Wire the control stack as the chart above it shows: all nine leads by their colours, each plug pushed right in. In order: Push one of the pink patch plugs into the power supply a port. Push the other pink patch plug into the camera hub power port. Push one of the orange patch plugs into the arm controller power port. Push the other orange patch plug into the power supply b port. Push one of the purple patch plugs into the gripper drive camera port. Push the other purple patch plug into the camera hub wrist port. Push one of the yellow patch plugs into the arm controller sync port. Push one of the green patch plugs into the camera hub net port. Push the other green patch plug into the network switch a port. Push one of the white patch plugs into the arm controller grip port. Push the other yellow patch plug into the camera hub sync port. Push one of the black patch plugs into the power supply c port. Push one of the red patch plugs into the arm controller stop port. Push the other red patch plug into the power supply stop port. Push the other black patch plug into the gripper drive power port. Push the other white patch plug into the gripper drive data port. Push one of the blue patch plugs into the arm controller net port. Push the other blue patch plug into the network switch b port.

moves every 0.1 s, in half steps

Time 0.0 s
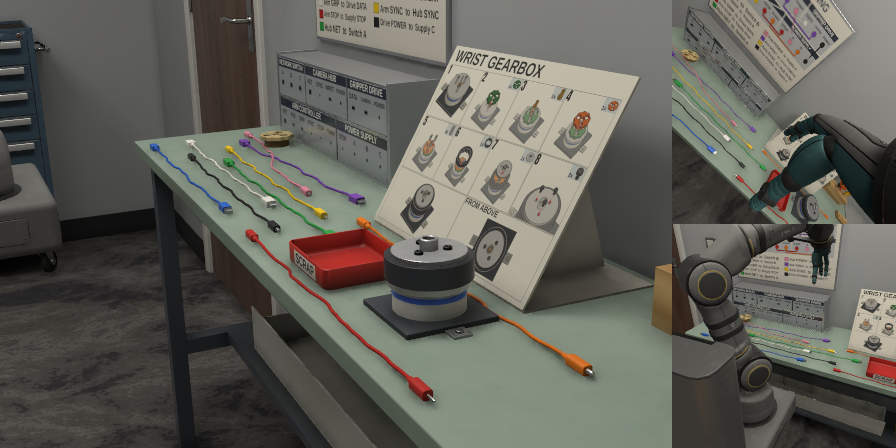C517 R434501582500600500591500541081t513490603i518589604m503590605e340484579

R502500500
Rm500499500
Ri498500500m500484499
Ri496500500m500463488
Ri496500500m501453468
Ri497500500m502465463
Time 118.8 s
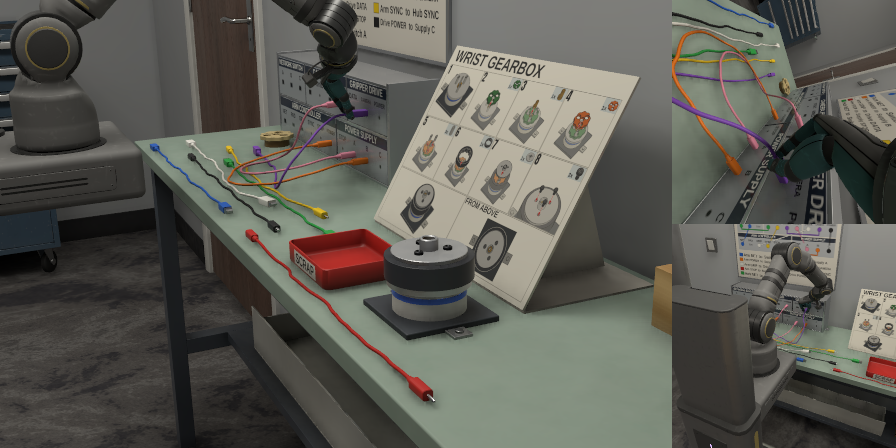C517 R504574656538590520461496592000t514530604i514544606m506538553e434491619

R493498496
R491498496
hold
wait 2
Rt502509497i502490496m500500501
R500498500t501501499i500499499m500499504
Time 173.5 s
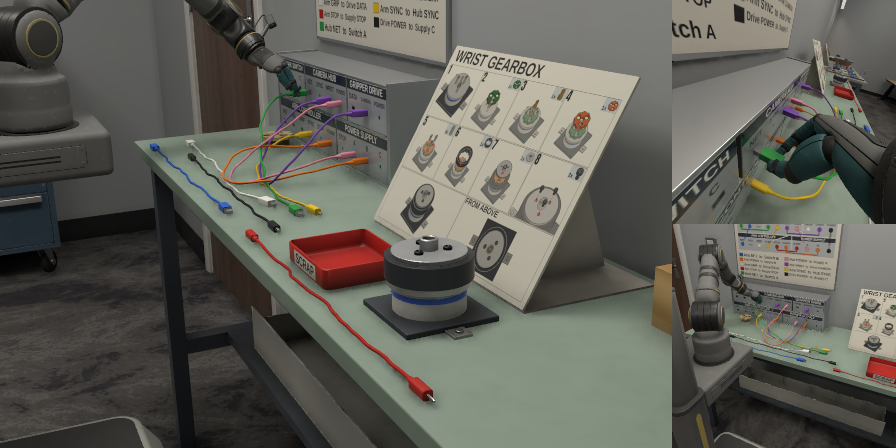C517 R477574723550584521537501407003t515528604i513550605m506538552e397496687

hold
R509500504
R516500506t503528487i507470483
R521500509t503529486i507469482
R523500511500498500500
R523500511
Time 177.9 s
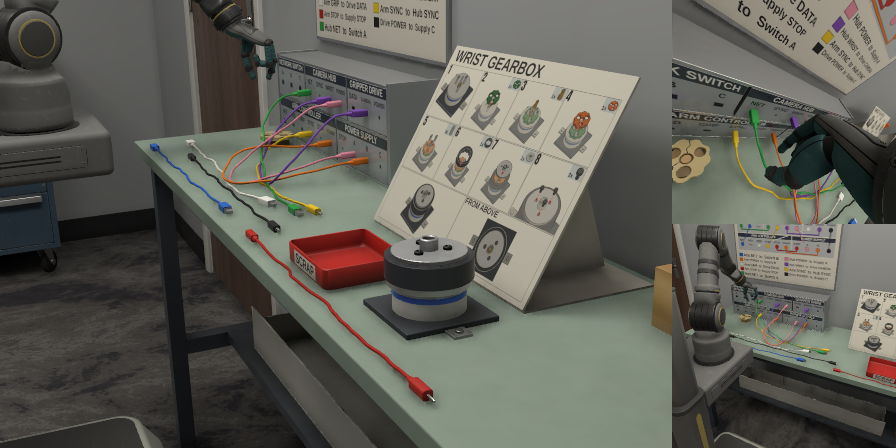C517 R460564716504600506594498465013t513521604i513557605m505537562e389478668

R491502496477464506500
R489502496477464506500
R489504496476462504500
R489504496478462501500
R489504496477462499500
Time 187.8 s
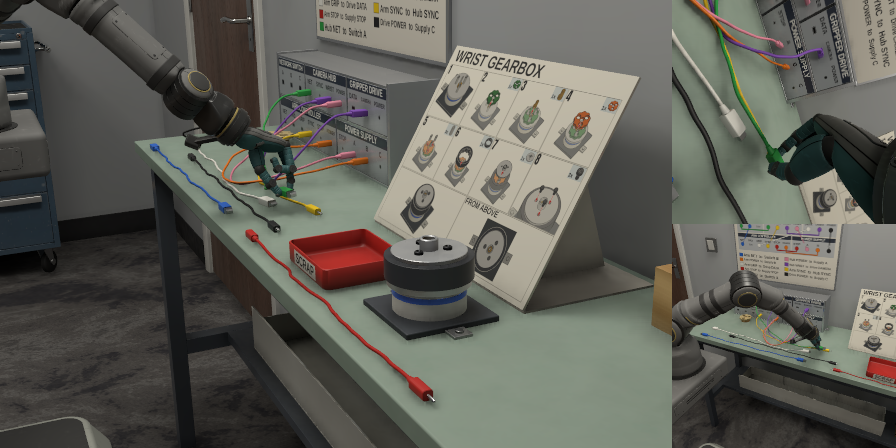C517 R476596607533591475581487557004t512527604i514550605m505537553e381506607

R477494497505472486500
R477496499504466483500
R478496501501462485500
R478496501498460490500t502513496i502487495
R476496502495460495500t502512496m500501499
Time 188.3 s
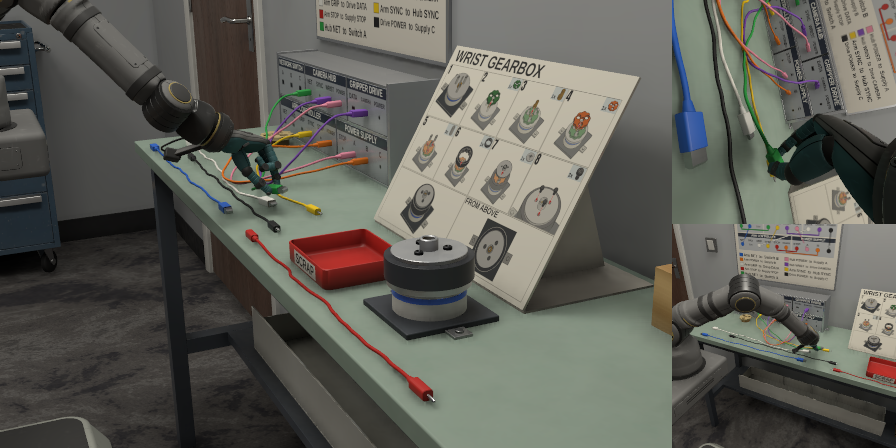C517 R471595607548587487560479577004t512527604i514549605m505537553e377507603

R476496502494458499500i502488496
R477496499492458502500t501515495i502485494
R478496501493458506500t502517494i503483493
R478494501492460508500t502520493i504480491
R478494501492460508500t502517494i503483493
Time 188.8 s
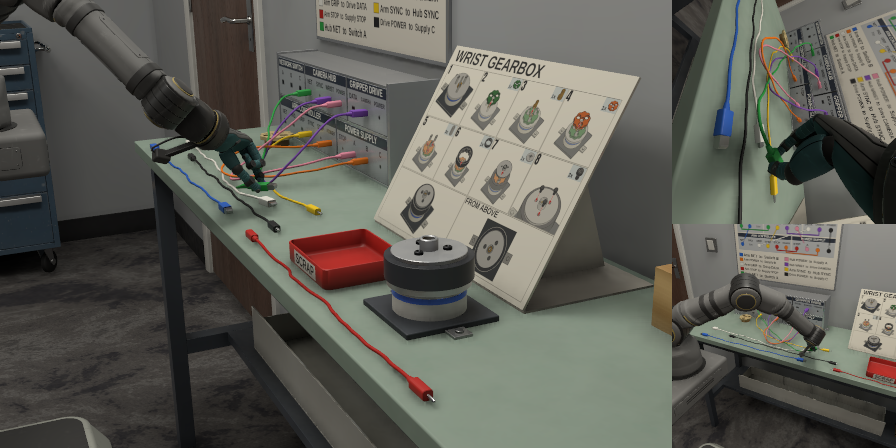C517 R465594608548588498532485594004t512528604i514549605m505538552e380507605

R478494501490460509500t501514496i501485494
R478496501492460510500t501511497i501488496
R478496501493458512500t501513496i500486494
R480496501493460512500t502516494i503484493
R480494501492458510500t502518493i504481491
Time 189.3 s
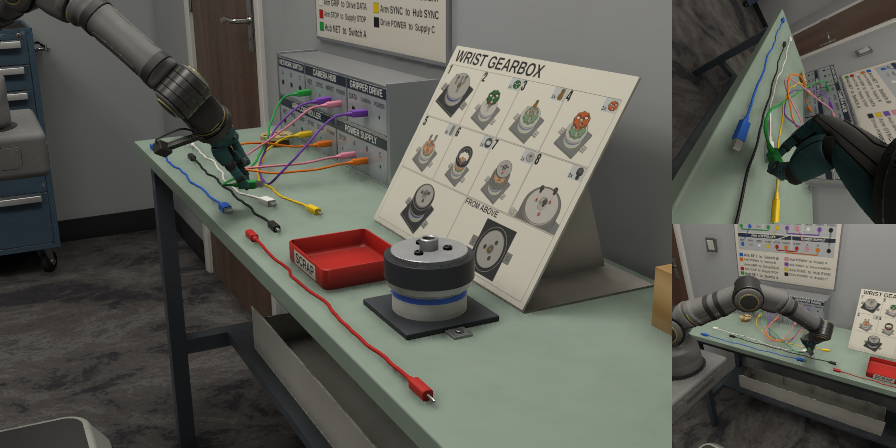C517 R460593608540592506501493600004t513528604i513550605m505538552e383509607

R478494501494460510500t500512496i502487495
R478494501496458509500i502488496
R478494501498460509500t500514495i503485494
R480496501498460507500t500513496i503486495
R482496500499464504500t499511497i502487495
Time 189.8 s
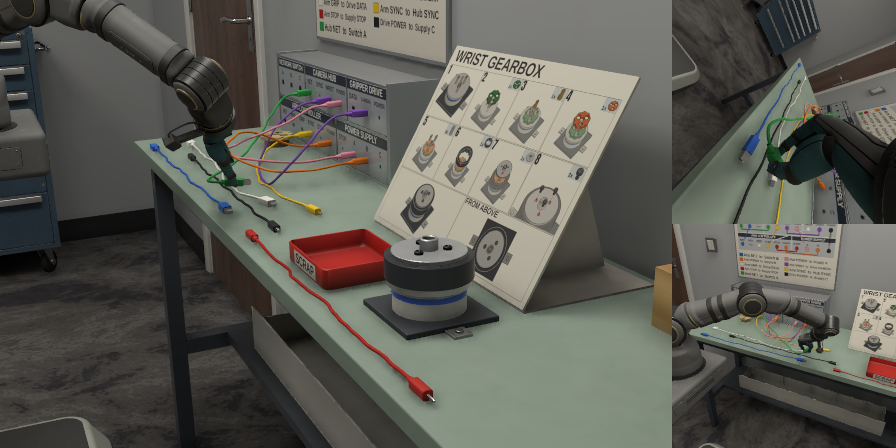C517 R455592609531594515469495595004t513528604i514550605m505538552e387515609

R486496501500470502500
R490498502500480500500
hold
Rt499513496i502486495
R500498500t500516494i503483493
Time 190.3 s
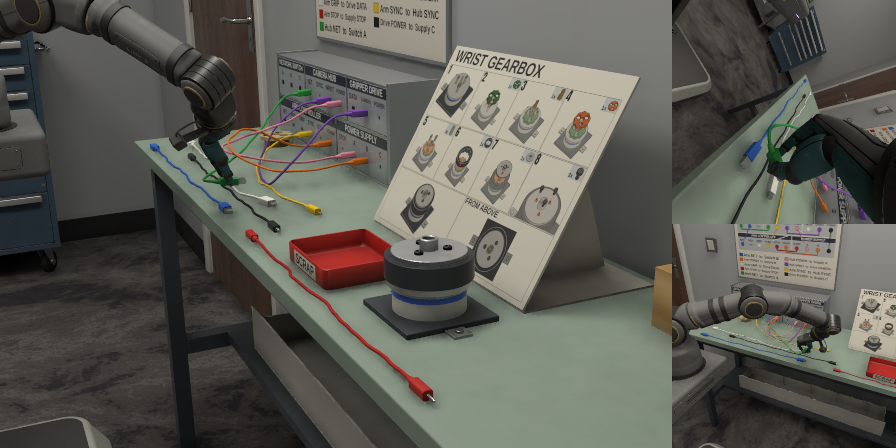C517 R453591609528594519459495591004t513527604i513550605m505538552e389518609

Rt500518493i504481491
Rt500520492i504478490
Rt501524490i505475487
Rt501525489i505474487 B503507500
R500500500 B509521500
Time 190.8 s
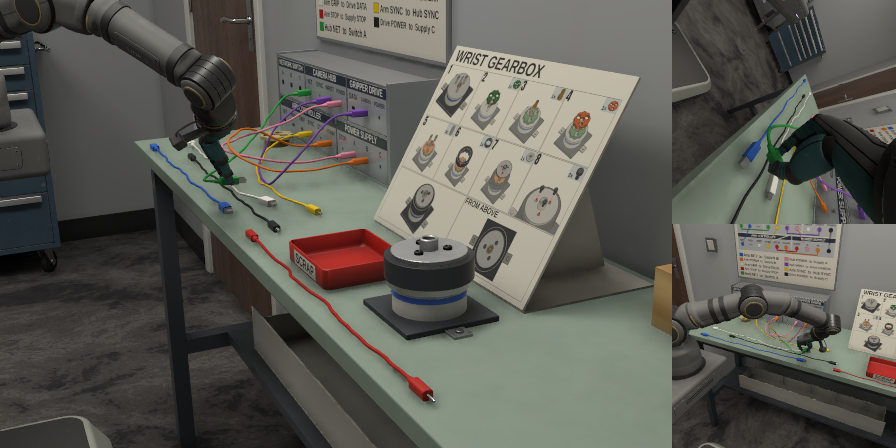C517 R453591610528594519459494591003t512528604i514549605m505538552e389518610

B516536500
Rt502522491i504476488 B521545500
Rt503515495i503483493 B522548500
Rt504510497i501488495 B521545500
Rt506510497 B517537500
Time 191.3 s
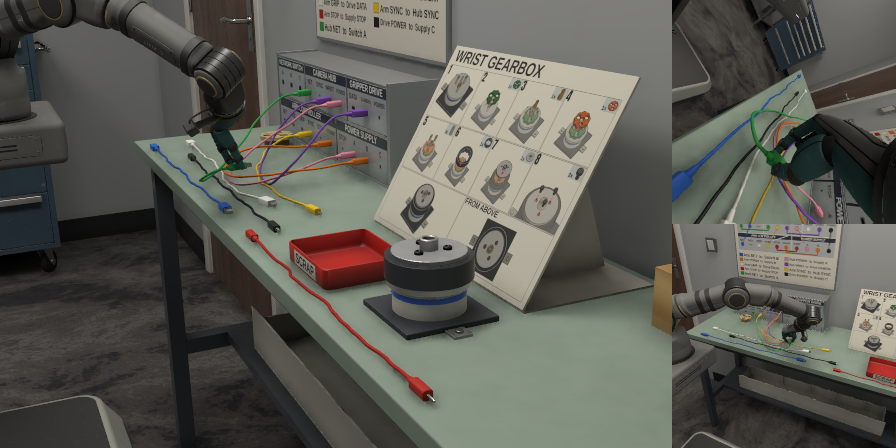C517 R454591636528594518459495591003t508528604i516548605m505538552e390518634

B510523500
Rt506512497i501489496
hold
hold
hold
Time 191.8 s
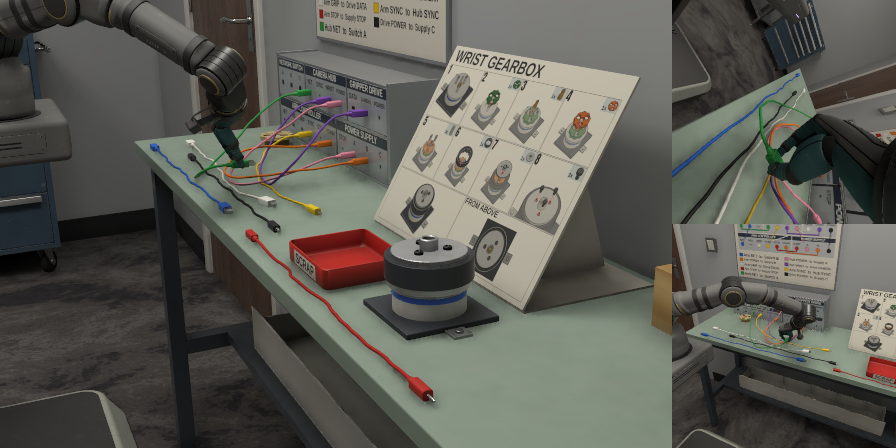C517 R454591640528594519459495591005t512526605i514549605m505538552e390518640

hold
hold
hold
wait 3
R481500533
R461500567
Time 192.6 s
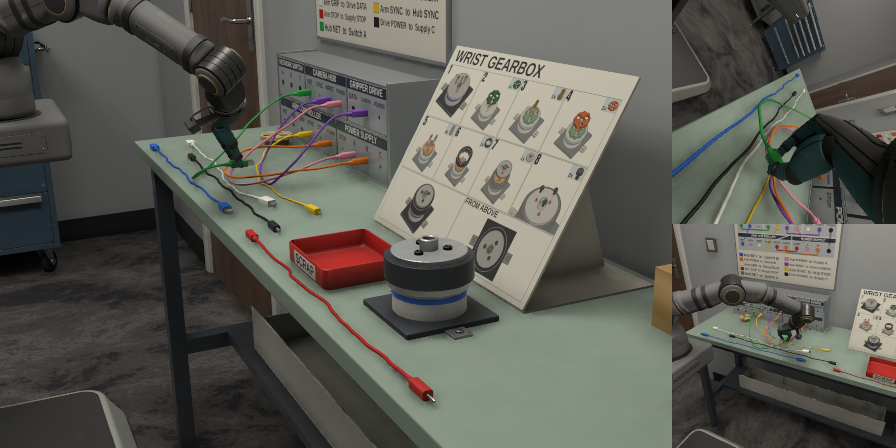C517 R452592643528594519459494591005t512526605i514549605m505538552e389516641

R446498591
R444498594500502500500t502516495i502486495
R444498594500502502500t503518493i503484493
R446498593t503521492i504481491
R444498594t503523491i503479490
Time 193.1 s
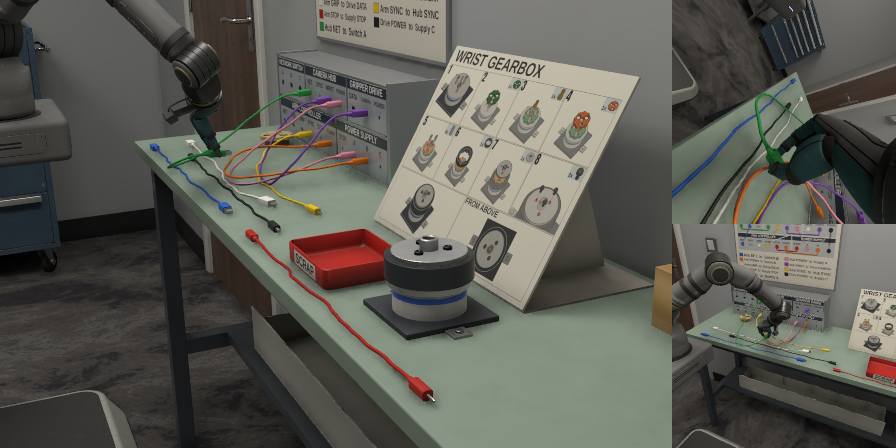C517 R440591664529594518460495591004t511527604i513549605m505538552e382498646

R447498595500500502500t504525489i504477488
R446498593t504523491i504478490
R446500593500502502500t505525489i504477488
R446500591t505518494i503483493
R446500593t504514495i502486494
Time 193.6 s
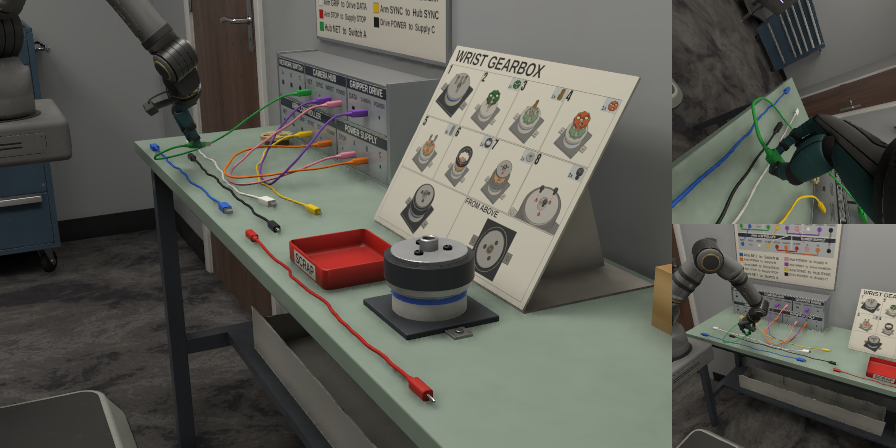C517 R427591686528594517461495592003t510528604i519548605m505538552e377488652

R446498593t504513496i499487495
R446498593500500502500t505511497i496489495
R446498591t506512497i500489496e488478534
R446500591500502502500t505513496e491482533
R446500593e494486528
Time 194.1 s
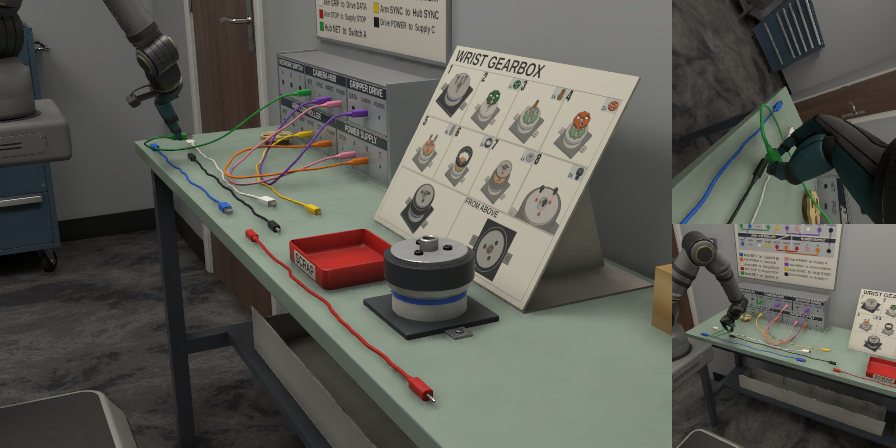C517 R415591708528595517462494592005t513527605i514549605m505538552e374483659

R446498593500502500500
R450492592t501514495i501487495
R454480591t501513496i501489496
R467460586500500502500
R484442580
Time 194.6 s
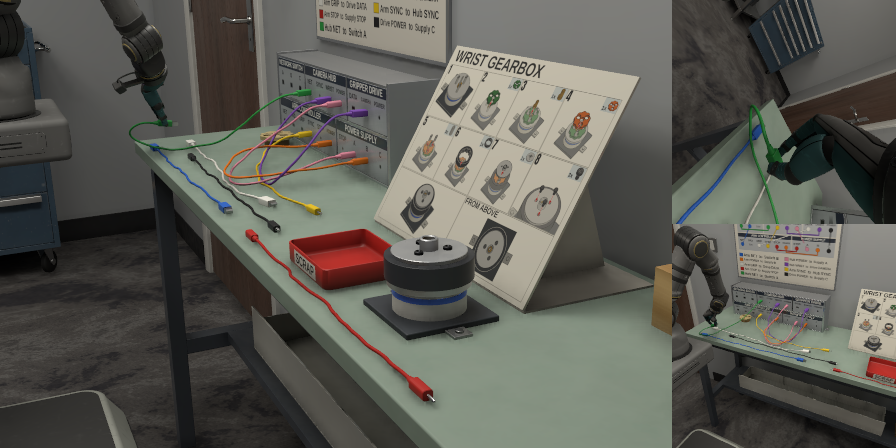C517 R404587728527595516463495593005t513527604i513549605m505538552e372480666

R511432573
R535434568
R563450559
R582466552
R594480547t502515495i502486494
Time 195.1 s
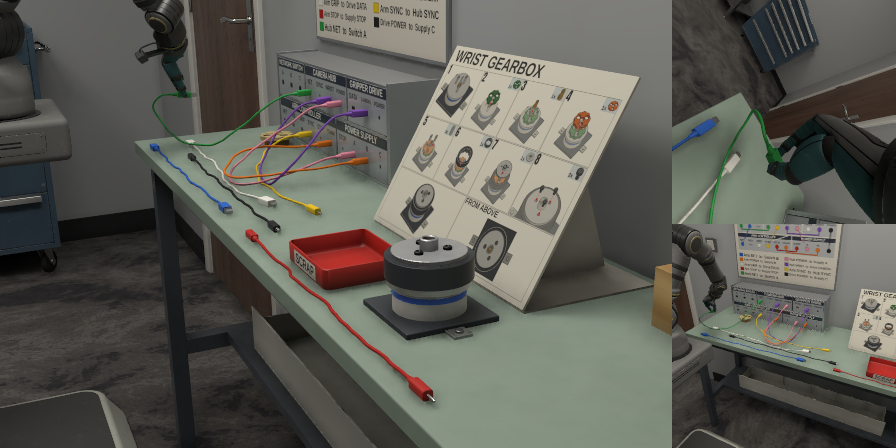C517 R416575743527595516462495593005t513527604i513549605m505538552e370478674

R597484545t503518494i503483493
R597486545t503520492i504481491
R597488543t503523491i504479490
R595492543t503525489i504477488
R590496540t503526489i505476488
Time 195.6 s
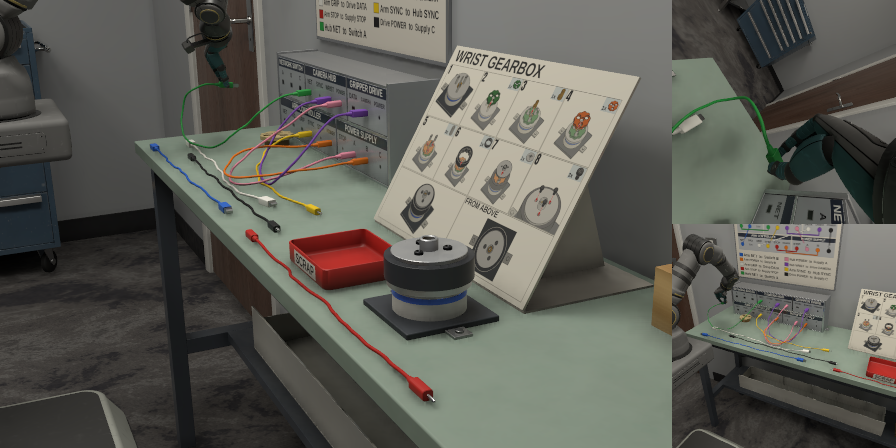C517 R438572753526595516462495592004t512527604i513549605m505538552e383488681

R583504538
R574508536
R563510530
R553506522
R541502517
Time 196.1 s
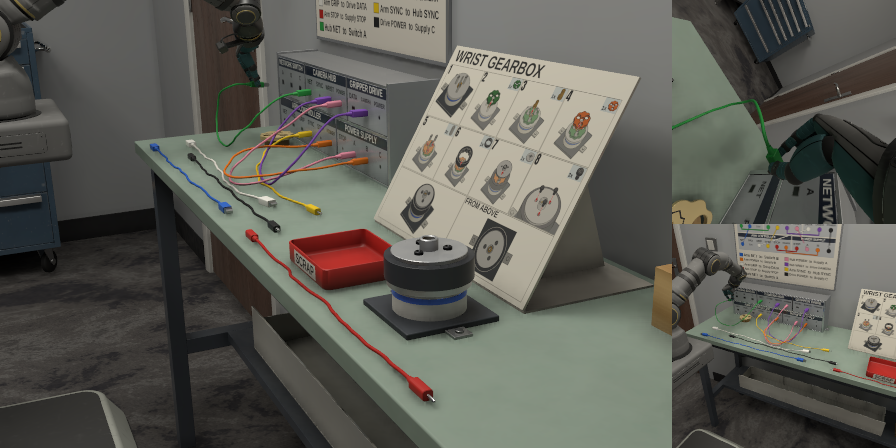C517 R453574760526595516462495592004t512527604i513549605m505538552e392500689

R531500511
R520500507
R514500505t503523491i504478490
R507498502t503515495i503486494
Rt502512496i502489496
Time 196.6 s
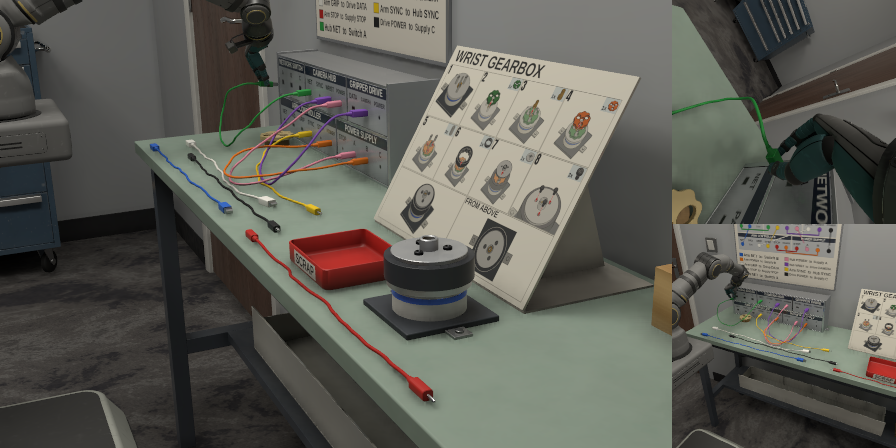C517 R457574762527595517462495593004t512527604i515549605m505538552e394505692

hold
hold
hold
R504500501505500488500
R511500504509500479500
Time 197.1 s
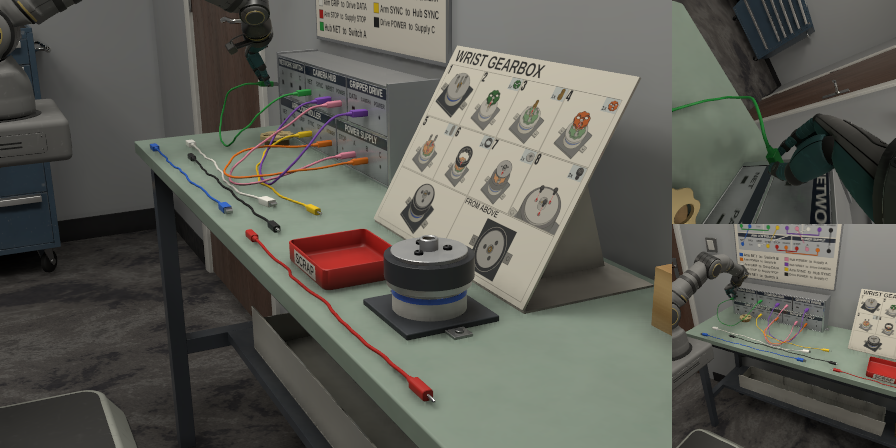C517 R458574762531593518462494592004t512527604i514549605m505538552e394505691

R514498505511502479500
R515498505507502486500
R514498505504500493500
R515500503
hold
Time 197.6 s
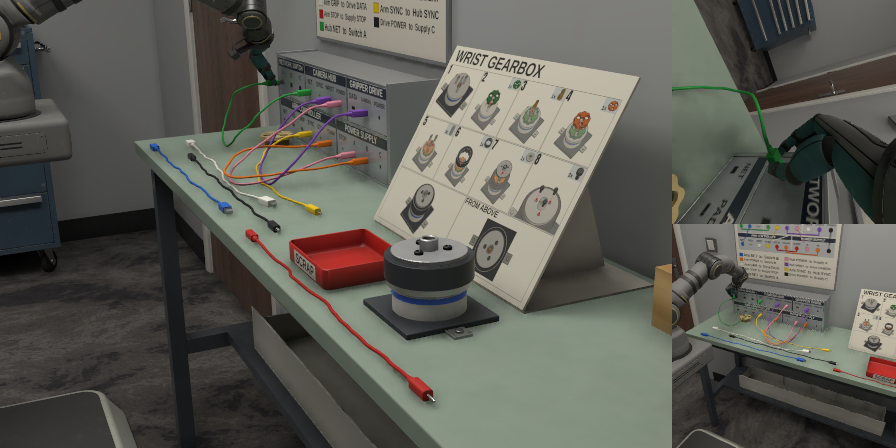C517 R461574764539590522462493592004t512527604i514549605m505538552e395505689

hold
Rt503515495i502485494
Rt503517494i502483493
Rt503520493i503481491
R504500499t504525490i505476488
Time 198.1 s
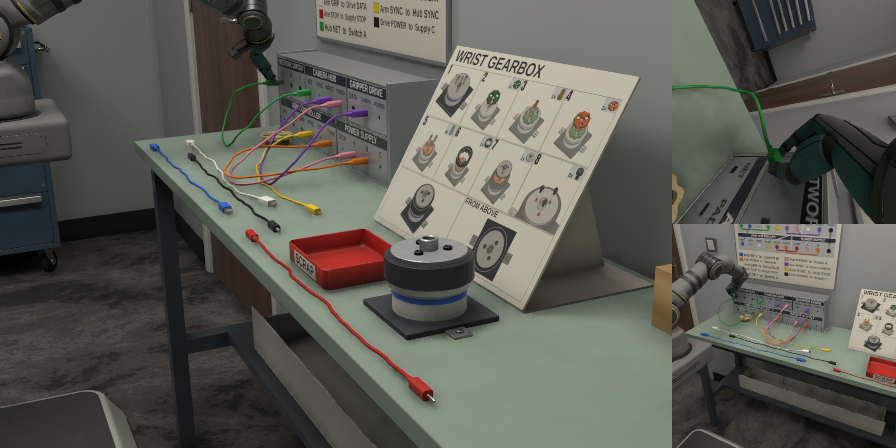C517 R461574764539590522462493592004t512527604i513549605m505538552e395505690

R510500500t505530486i506472484
R515500503i506472484
R519500504
R522502505
R524502505
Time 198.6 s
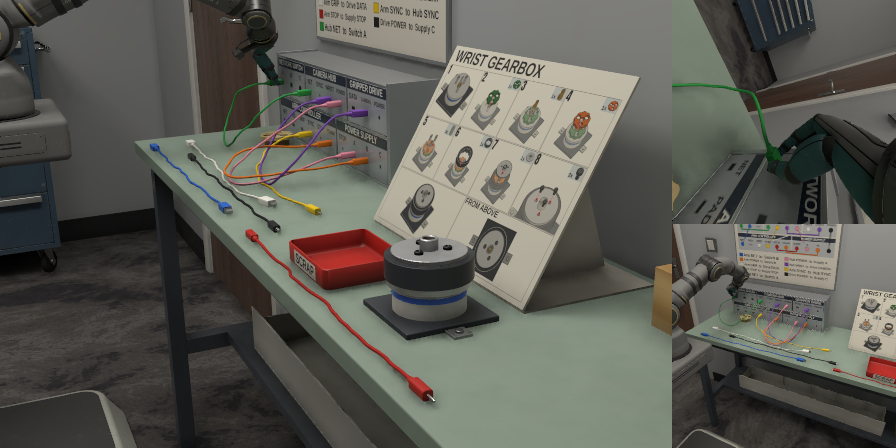C517 R463574765538590522461493592003t514528604i514549605m505538552e396508691

R526502504
R523502503
R521502501500504498500
hold
hold
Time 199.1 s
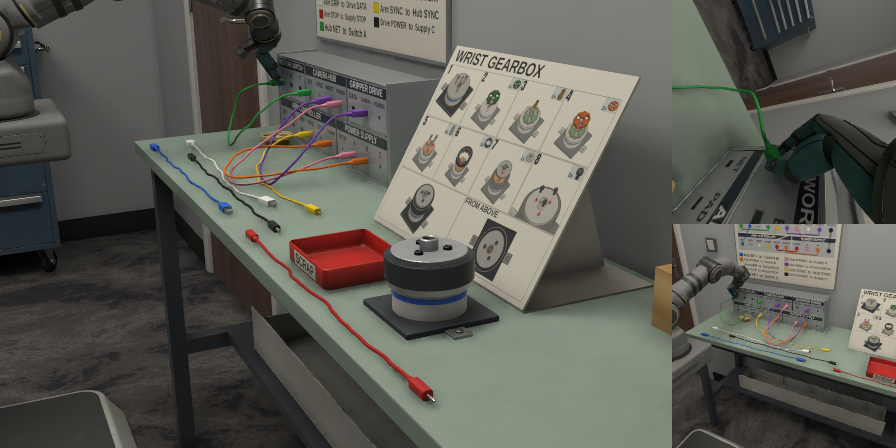C517 R465574765538590522462494592003t517528604i514549605m505538552e396510693

hold
R503502497
R495502495
R493502496
Rt502530485
hold
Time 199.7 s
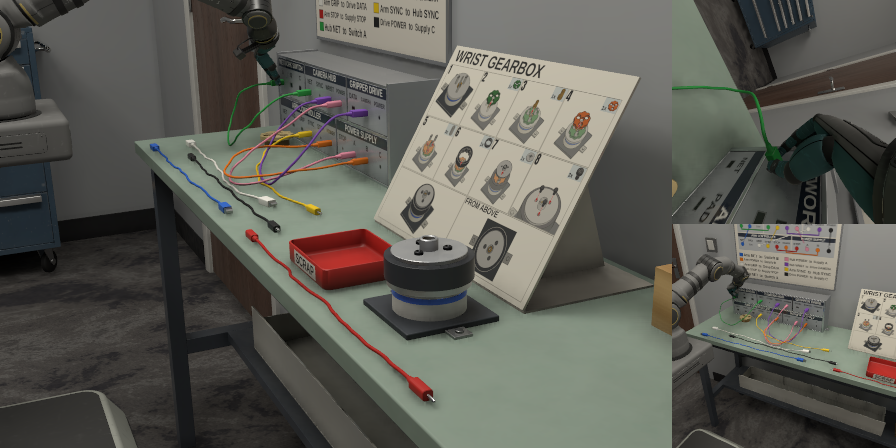C517 R464574765539589522463494593003t514528604i513549605m505538552e396508691

hold
R502500500t502516494i503484494
Rt501500500i500499500
R502500500t500499500i500501500
Rt499498500i499501500
R502498500i500501499
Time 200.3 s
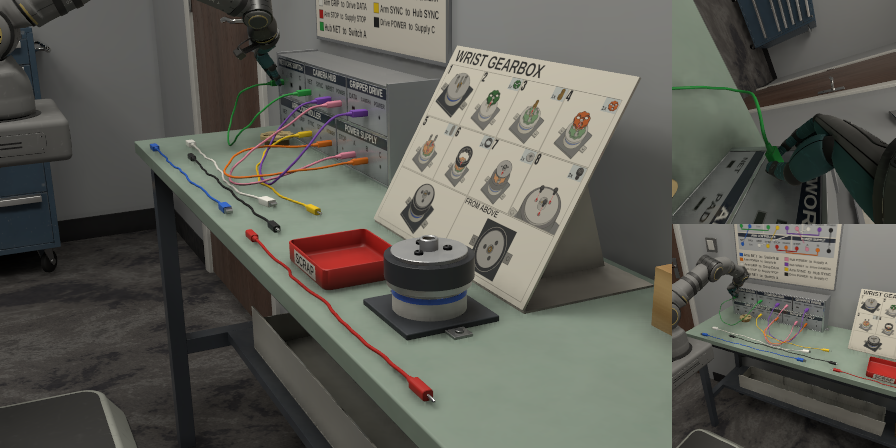C517 R464574765539590522463494593007t514526604i513552606m505538552e396508692

R498492499t500498500i500502500
R488476493t500494500i500507500m500499504
R474460486t499495500m500500504
R453448476i500504500m500499504
R435448470499502502500t499499500m500499506
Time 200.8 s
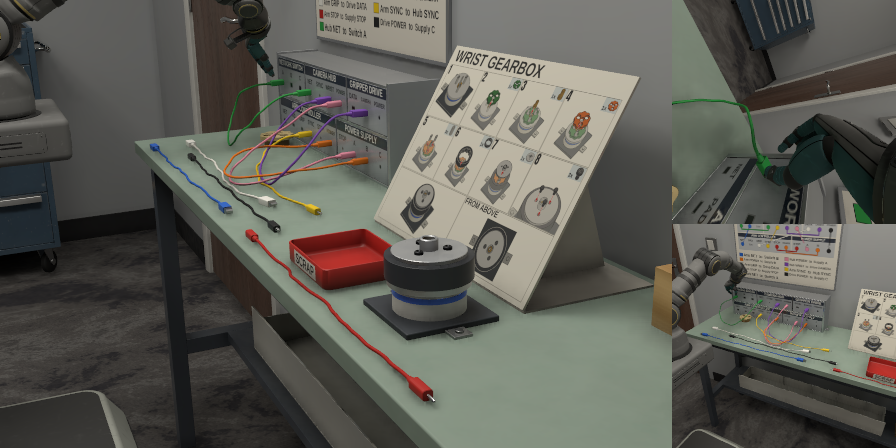C517 R458567762539589522463494593015t514521604i513558605m505537557e393501688

R428460464496512509500m500499506e444418472
R431476461494524518500e440428483
R442492463493532524500
R455504466494534526500
R464510470494536526500
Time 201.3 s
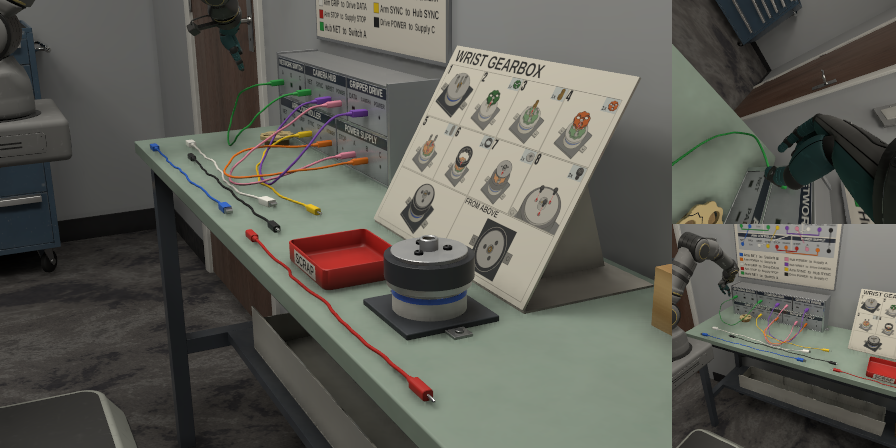C517 R444564754529595511484494598015t513520604i513558605m505537562e381486684

R467512473496536526500
R469512474498536525500
R469514473500534525500
R473518474500534525500
R473520474502534524500
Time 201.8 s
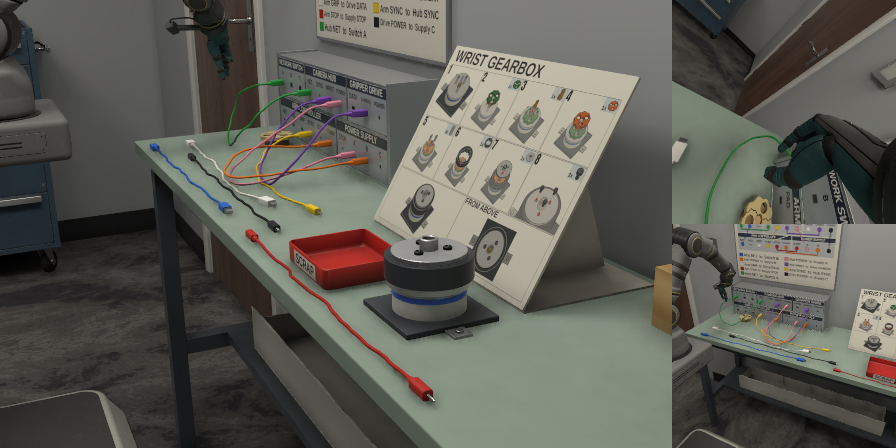C517 R436567748512599504513494599015t513520604i513558605m505537562e375481683

R476520477504536524500
R476522477504536526500
R480524478506536525500
R480526478508534525500
R483528479509534522500
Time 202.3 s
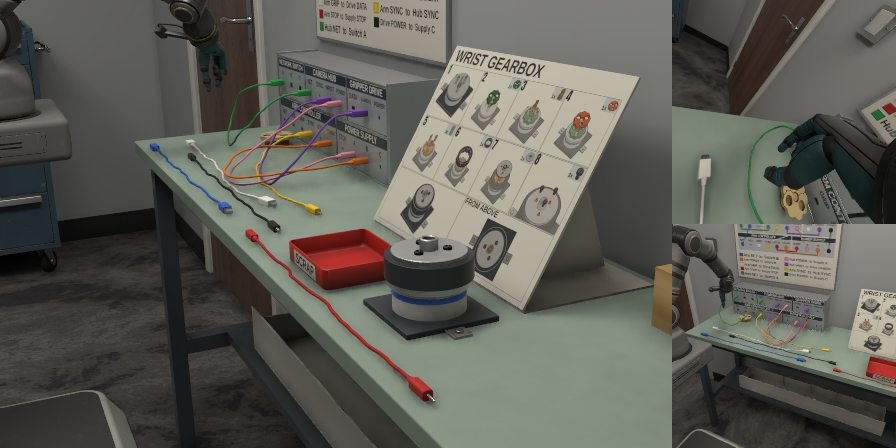C517 R431573743494599508542495591015t513520604i513558605m505537562e373480682

R483530481511534522500
R486532483511536520500
R486532483513536521500
R486532483513536520500
R488534484515534519500
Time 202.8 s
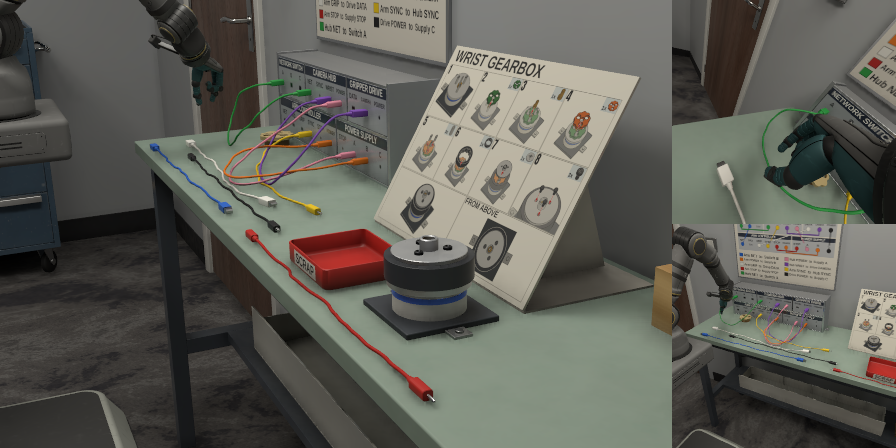C517 R427580740482596522567496574015t513520604i513558605m505537562e375481678

R488536486517534519500
R488536486519534518500e527522457
R486536485520536516500e522522464
R486536485520536514500e519518483
R486536485522536513500
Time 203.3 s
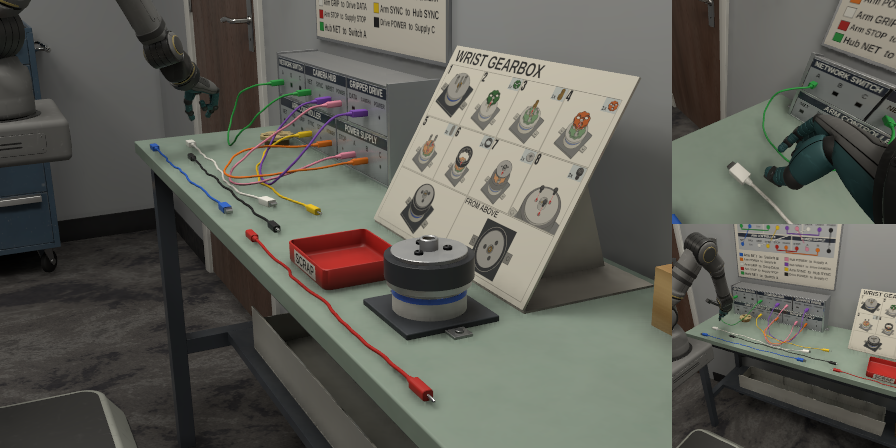C517 R423588737478588542585496552015t513520604i513558605m505537562e380485670

R488534484521534511500
R490528486516528508500
R493520489512520505500
R497512495507512502500
R500504498502506501500
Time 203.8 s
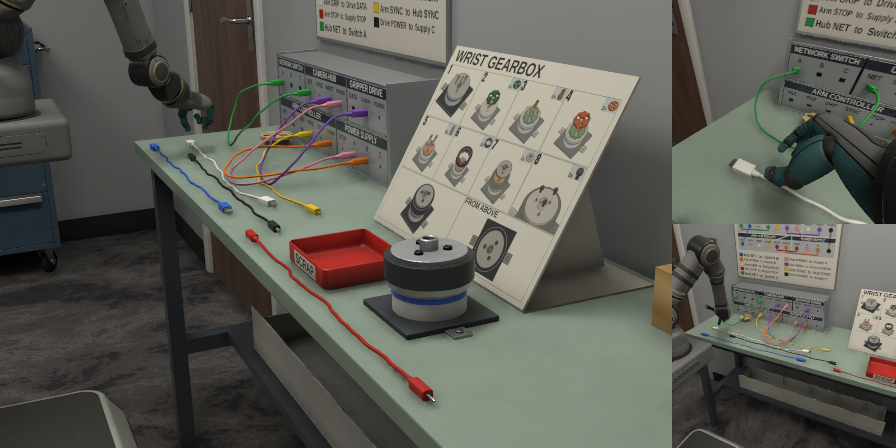C517 R421594735482582554593496536015t513520604i513558605m505537562e383488672

R502500500
hold
hold
R490514519500498500500
R478530538500496500500
R474542547500494500500
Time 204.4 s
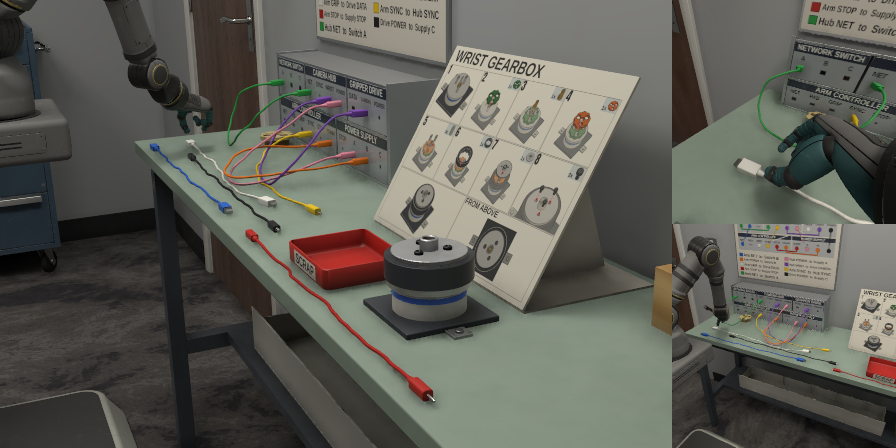C517 R420596738482582554593496537015t513520604i513558605m505537562e385489674

R478542538
R487538522e526532521
R494532510
R500520502
R500510500
